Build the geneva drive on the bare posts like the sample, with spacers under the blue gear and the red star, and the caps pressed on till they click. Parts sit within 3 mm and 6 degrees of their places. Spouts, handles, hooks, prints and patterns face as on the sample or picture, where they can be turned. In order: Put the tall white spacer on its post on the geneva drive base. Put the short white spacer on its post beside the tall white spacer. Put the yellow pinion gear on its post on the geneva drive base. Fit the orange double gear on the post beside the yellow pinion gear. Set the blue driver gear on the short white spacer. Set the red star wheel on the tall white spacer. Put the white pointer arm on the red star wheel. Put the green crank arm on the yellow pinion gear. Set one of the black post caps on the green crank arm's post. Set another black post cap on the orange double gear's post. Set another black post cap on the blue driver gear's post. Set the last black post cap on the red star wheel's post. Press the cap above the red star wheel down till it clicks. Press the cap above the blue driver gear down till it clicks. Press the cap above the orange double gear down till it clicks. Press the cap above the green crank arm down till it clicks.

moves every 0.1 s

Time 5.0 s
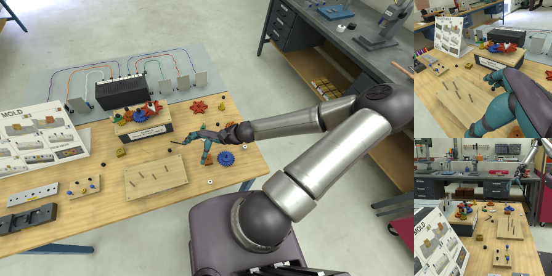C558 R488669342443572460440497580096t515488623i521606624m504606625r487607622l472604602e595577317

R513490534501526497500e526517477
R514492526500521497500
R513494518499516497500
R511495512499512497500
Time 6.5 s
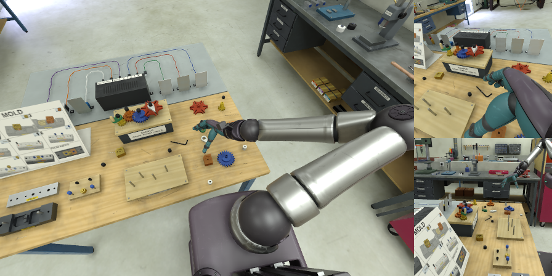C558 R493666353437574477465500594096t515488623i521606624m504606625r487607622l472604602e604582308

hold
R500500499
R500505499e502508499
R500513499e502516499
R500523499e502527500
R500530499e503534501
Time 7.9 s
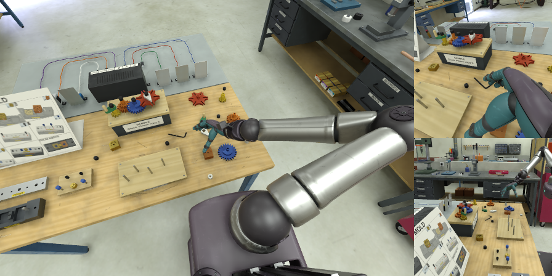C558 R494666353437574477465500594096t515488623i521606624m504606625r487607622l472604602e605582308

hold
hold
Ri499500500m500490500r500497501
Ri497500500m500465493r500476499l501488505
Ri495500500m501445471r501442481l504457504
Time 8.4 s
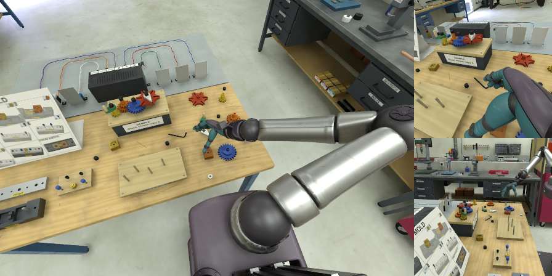C558 R493666353437574477465500594096t515488623i520606624m504592625r487599623l472602604e605583308

Ri495500500m502452457r502441455l507438480
Rm502475462r503463450l506451456
Rm501493480r501490468l503479458
Rm501497492r501499490
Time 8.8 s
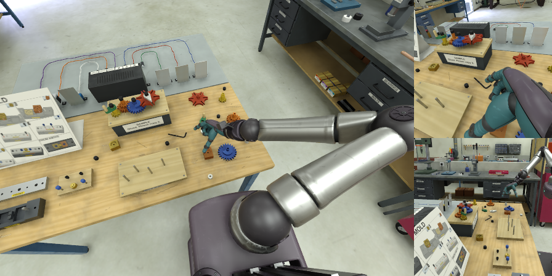C558 R493666353437574477465500594072t515488623i515605624m506544579r490540572l479538568e605583308

Rm500499495r500500498l500501492
Rr500500498l500501497
Rr500500496l500501497
Rr500500498
Rr500500498
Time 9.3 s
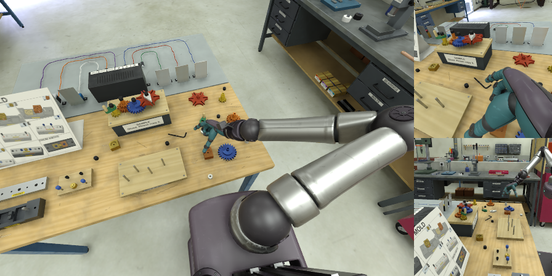C558 R493666353437574477465500594072t515488623i515605624m506543575r490540567l478540559e605583308

hold
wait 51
R500497499t500509502i500485502
R500495499t500512502i500482502
R505495500500501500500t500513501i500485501
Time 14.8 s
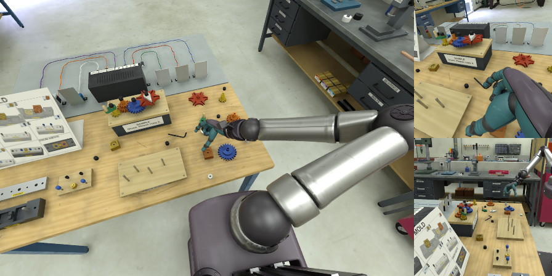C558 R494665353437574477465500594054t515497625i515590626m506543575r490540567l478540559e604582307

R511497502500503500500t500510500i500489500
R524499505500506500500t500509500i500489500
R536499508500508501500t500510500i500489500
R546500511500509501500t500510500i500490500
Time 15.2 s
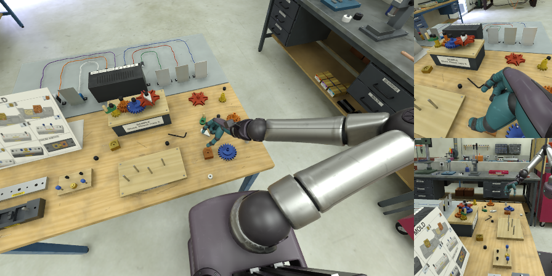C558 R502665356435574481472500596035t515510625i515577626m506543575r490540567l478540559e605578302

R553500513500510501500t500509500i500494500
R555500514499511501500t500509500i500496500
R556500514499511501500t500500499i500495499
R556501515500512501500t501512498i502485497m500500498r500501498l501500499
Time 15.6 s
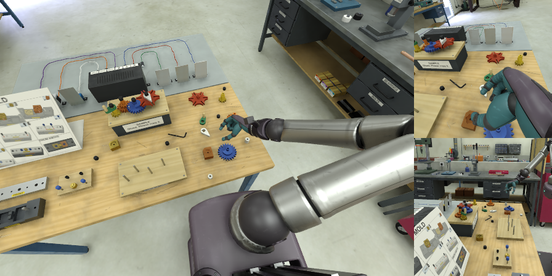C558 R520665361433573489484500599024t515517624i515570625m506543574r490540567l478540559e604569293

R556504515500512501500t500504499i500497499m500501500r500500499l501500500
R556510514500511501500t501515497i501490497m500500498r500501498l500500499
R556518514500511501500t499498501i498509502m500500501r500500501l500499501
R556527514500511501500t499497501i499508502
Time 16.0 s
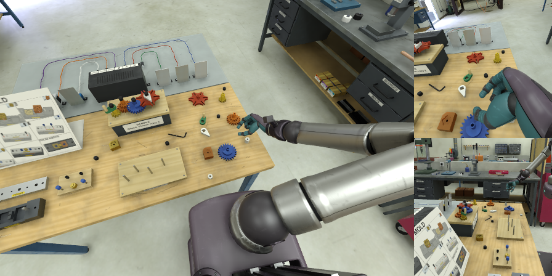C558 R539669367431572498497500600014t516526624i516566625m506543573r490540566l479539559e605569288

R556534514500512501500r500500501l500500501
R556538514500512501500i500503500e519534497
R554540513500511501500
R548541512500510500500
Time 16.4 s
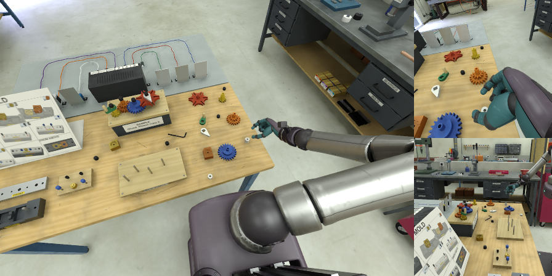C558 R557681372430571507510500599020t515522624i515572625m506543574r490540566l478539560e611579286

R540540510500508500500
R527535507500506500500
R516528504
R506518501
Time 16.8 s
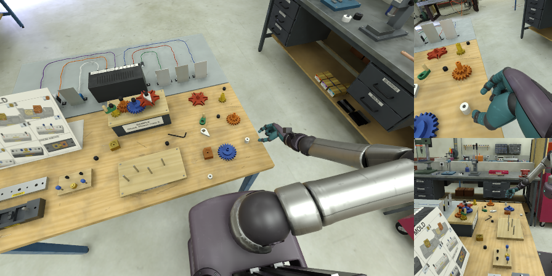C558 R566693375430570511516500599021t515522624i515572625m506543574r490540566l478539560e615591287

R502510500
hold
hold
R499500499
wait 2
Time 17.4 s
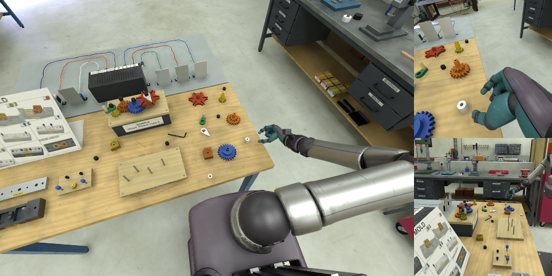C558 R567695375430571512517500599021t515522624i515572625m506543574r490540566l478539560e616593287

hold
R496502500
R492505500500501500500
R485512500
R479518501
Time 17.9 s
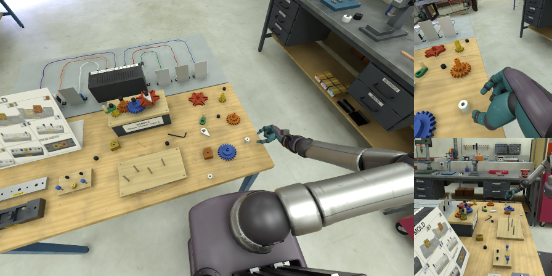C558 R565697375430571512517500598021t515522624i515572625m506543574r490540566l478539560e617596286

R474521502
R474522502
R476520502
R481518502
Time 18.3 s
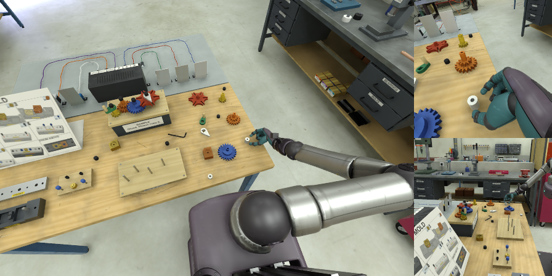C558 R557704376430571512517501598021t515522624i515572625m506543574r490540566l478539560e619609285

R486512502
R492507501
hold
hold
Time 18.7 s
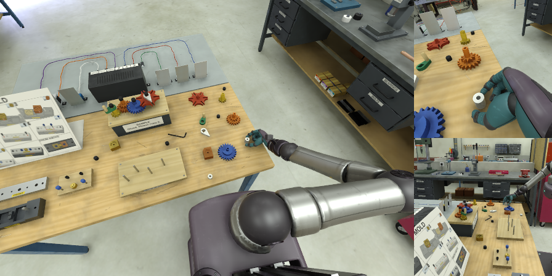C558 R553707377430571512518500598021t516522624i515572625m506543574r490540566l478539560e619616284

hold
Rt500505500i500495500
hold
Rt499505500
Rt499504500i499495500
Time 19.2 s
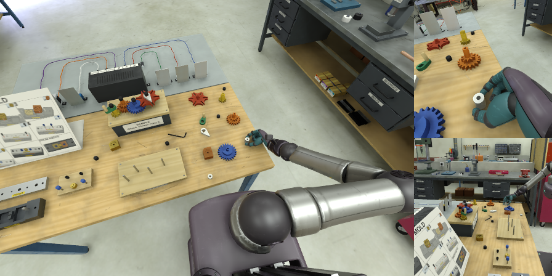C558 R553707377430571512518500598015t516526624i516569626m506543574r490540566l478539560e620616284

Rt499504500i500495500
Rt499504500i500494500
Rt499504500i500493500
Rt499504500i500493500
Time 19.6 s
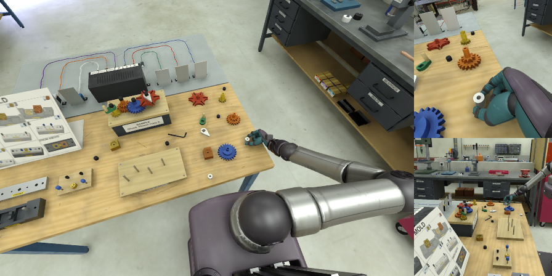C558 R553707377430571512518500598009t516529625i516564626m506543574r490540566l478539560e620616284

Rt499503499i500495498
Rt500508497i501490496m500500498r500500498l501500498
Rt501514496i502486495m500500497r500500497
Rt500515495i502486495m500500497r500500497l501500497
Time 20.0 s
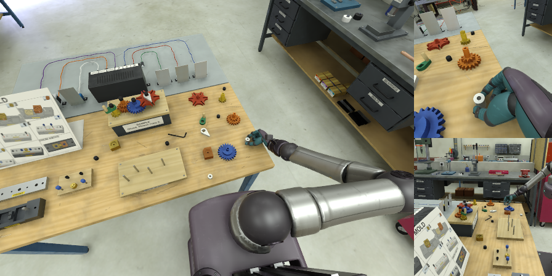C558 R553707377430571512518500598008t516530624i515562625m506544573r490540565l479539558e620616284

R499499499m500500497r500500497
R499497499m500500497r500500497l501500498
R499488499m500500497r500500497l500500498
R498476499t501510498i502491498m500500497r500500497l500500498
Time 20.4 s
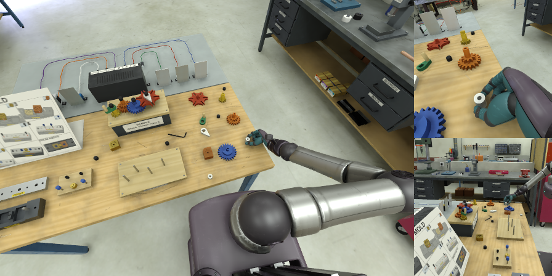C558 R553706376430571512518500598007t515531624i515562625m506544569r490540561l479539555e620615284

R492464497501498500500t501506499i501494499m500500497r500500497l500500498
R483457494500496500500m500500497r500501498l500501498
R470453490500493500500
R458453487500489500500m500501499l500501499
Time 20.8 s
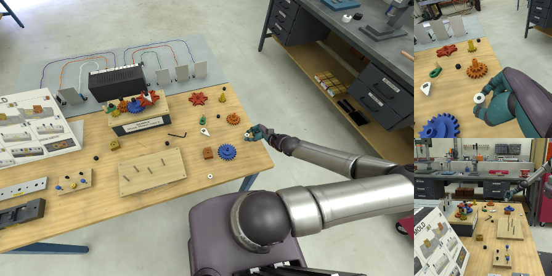C558 R549693375430571510514500599008t515530624i516563626m507544566r490541558l479540553e619603284

R449459484500487500500t501508498i501492498m500501499r499501499
R444469483500485500500t501510497i501490497m500501499l500501499
R442481481500485500500t501511497i502489497m500500498r500501498
R442490481500485500500t501512497i502488496l500501499
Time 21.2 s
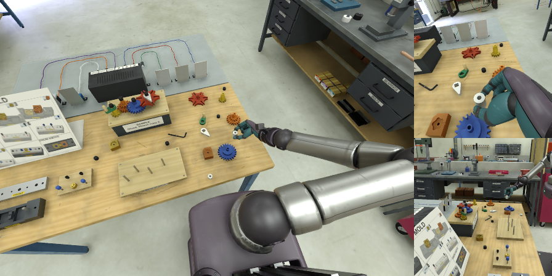C558 R531682369430571499498500600008t516531624i515562626m507545564r490542557l478541552e615593290

R442496481500485500500t501511497i502489496r500501499
R443498482500485500500t500506499i500493498
R443499482500485500500i500494498m500500501
R442500481500485500500r500500501l501499501
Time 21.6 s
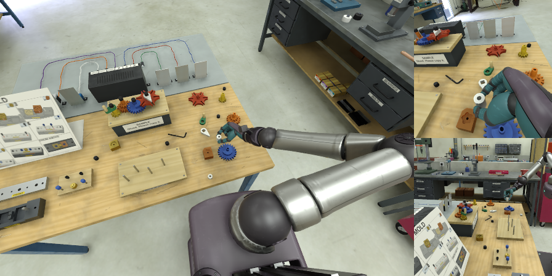C558 R512681363431571486481500598009t515530625i515562625m507545563r490542556l478542551e613595299

R442500481500485501500t501507498
R442499482500485500500
R442499482500485500500e480516542
R442499481500485500500e476516543
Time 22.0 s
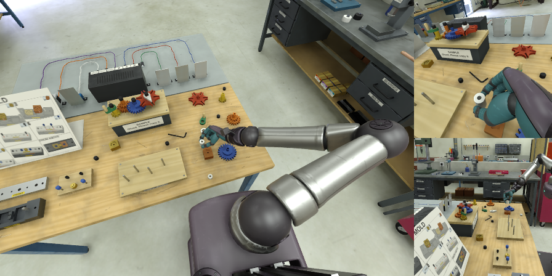C558 R493681356434571475464500593008t516530624i515563625m507545564r490542557l479541552e607600313

R442500481500485500500e474516543
R442499481500485500500e467511545
R442500481500485500500e460509546
R442499481501485500500e456504545
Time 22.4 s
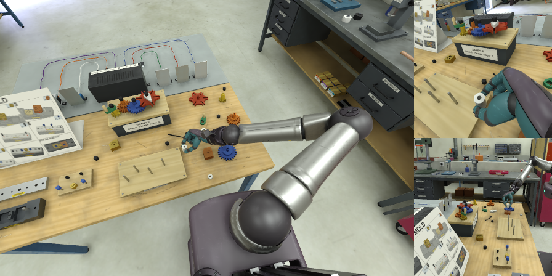C558 R474681350440571463448501586008t516530624i515563625m507545564r490542557l479541552e597605328

R443499481501486501500e451500543
R446499482500487500500e449496539
R455501484500489500500e455496531
R467504488500492500500
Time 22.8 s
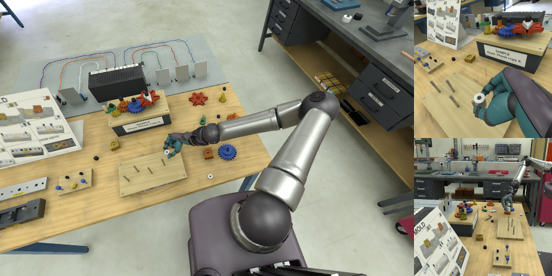C558 R456681343446571454436501576008t516530624i515563625m507545564r490542557l479541552e581604341

R480506492500495501500
R490507496500497501500
R496506498
hold
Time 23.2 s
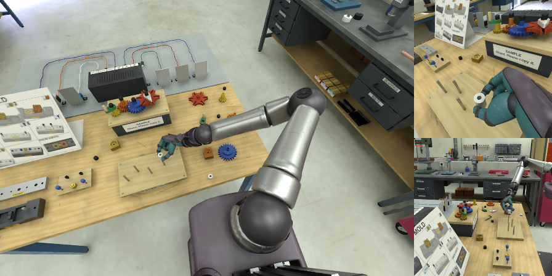C558 R451683341448570452432500573008t516530624i515563625m507545564r490542557l479541552e575605345

hold
hold
R501500499
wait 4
R501499499
hold
hold
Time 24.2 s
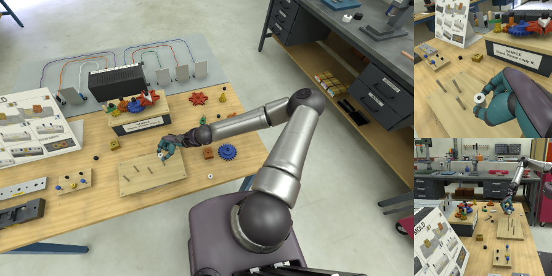C558 R451683341448570452432500573008t516530624i515563625m507545564r490542557l479541552e575605345

R500501499500500499500
R499503499
R499505499500500498500
R499506498
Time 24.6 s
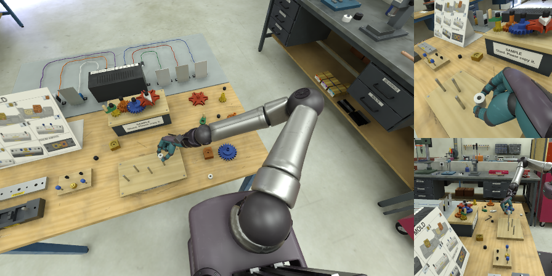C558 R451685341449571451432501573008t516530624i515563625m507545564r490542557l479541552e574605345

R500506498
R500506499t499507498m500500501
R500506499
R500507499
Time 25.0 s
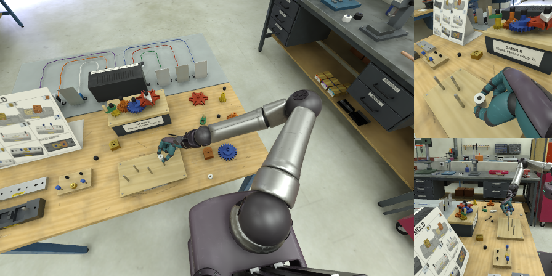C558 R451687341450571451432501573008t515531624i515563625m507544565r490542557l479541552e574608346

R500507499
R501507499
R501506500
R501506500
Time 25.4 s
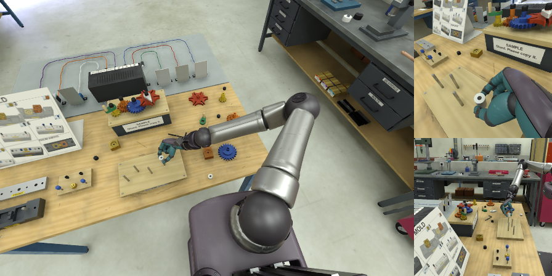C558 R451689341450571451432501573008t515531624i515563625m507544565r490542557l479541552e574611346

R500506499
R500506499
R500506499
R501506499
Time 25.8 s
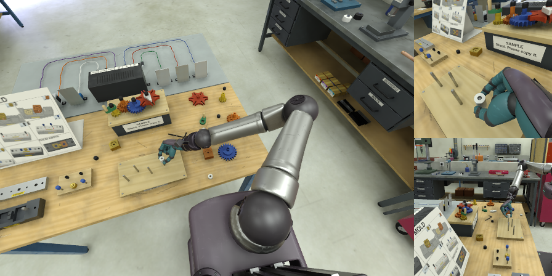C558 R451692341449571451432501573008t515531624i515563625m507544565r490542557l479541552e574613346

R501506499t501506499
R501507499
R500507499
R500507499
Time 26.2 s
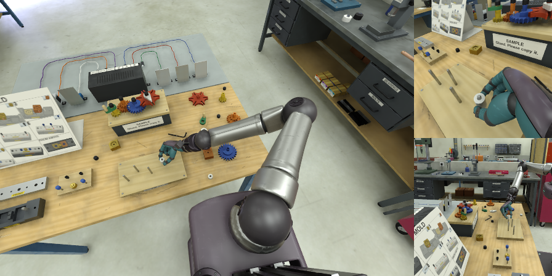C558 R451694341449571451432501573008t515530624i515563625m507544565r490542557l479541552e574616346

R500506499
R501506499
R501506499
R501506500
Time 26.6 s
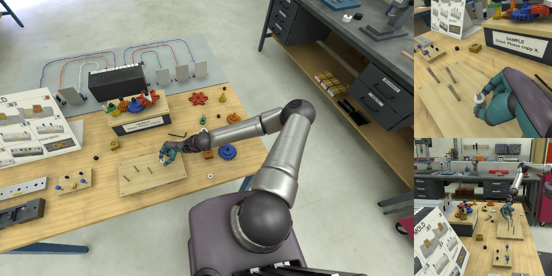C558 R451696341449571451432501573008t515530624i515563625m507544565r490542557l479541552e575618346

R500506499
R500506499
R500507499
R501507499t501507498i501494499
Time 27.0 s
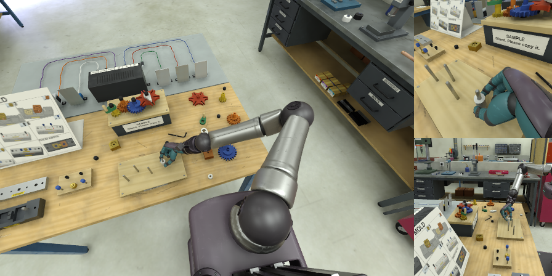C558 R451699341450571451432501573008t515530624i515563625m507544565r490542557l479541552e574620346

R500507499
R501506500
R500506500
R500506499
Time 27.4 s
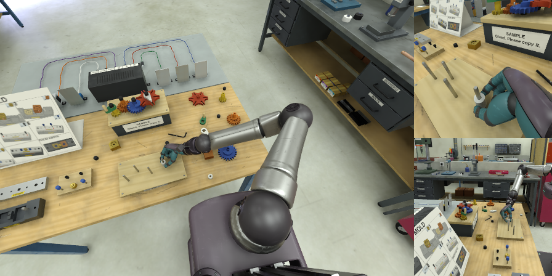C558 R451701341449571452432501573008t515531624i515563626m507544565r490542557l479541552e574622346

R500506499
hold
hold
Rt501507498
Rt500503499i500497499
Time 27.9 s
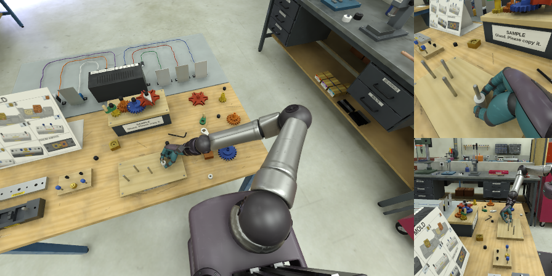C558 R451702341449571451432501573008t515531624i516563626m507545565r490542557l479541552e574624346

R501500499t500499500i500501500
R501499499t500498500i500503500
R501498499t500496500i500505500
R500496499t500491500i500510500m500500502r500500502l500499502
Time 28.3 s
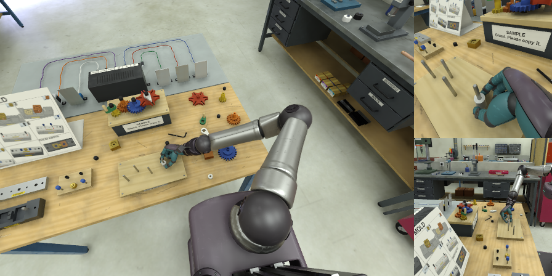C558 R451702341449571452432501573012t515528624i516565626m507545565r490542557l479541552e574624345

R500492499t500493500i499508500m500499505r500497503l500499504
R500481499t500496500i499504500m500500506r500497504l500499503
R500469499m500500506r500498504
R501458499i500499500m500500504r500500502l500500502
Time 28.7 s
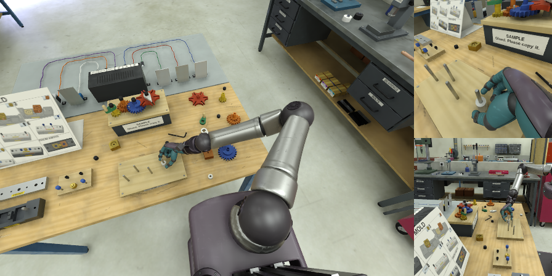C558 R451697341450571452432501573022t515521624i515573626m507544571r490539562l478540556e574619346

R505454498501500499500r500500502e503452497
R515459496502500498500m499500502r500500502e510452491
R527467494503501497500l500500502e517455484
R541480491504501496500m500500501e528461476
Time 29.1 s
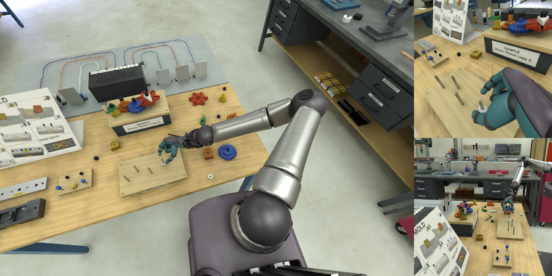C558 R455684341451573453432501573022t515521624i515572626m506544574r490539564l478540558e578604343

R552490489505501495500r500501501
R559496487505501495500r500501501
R561498487506501494500r500501501l501499501
R562501486506501494500
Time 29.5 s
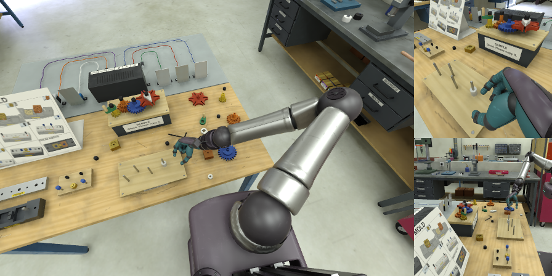C558 R473681338454579459434501575022t515521624i515572626m506544574r490540565l478540559e590593332

R561504486506501493500
R562512486506501493500
R561520487505501493500
R556530488505501494500
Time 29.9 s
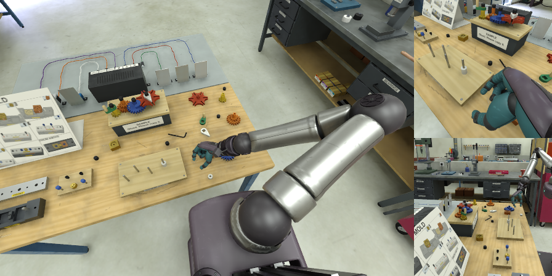C558 R494685334460585465435500576022t515521624i515572626m506544574r490540566l479539560e600585317

R549536489504501495500
R536536491503501496500
R523532494
R511523497
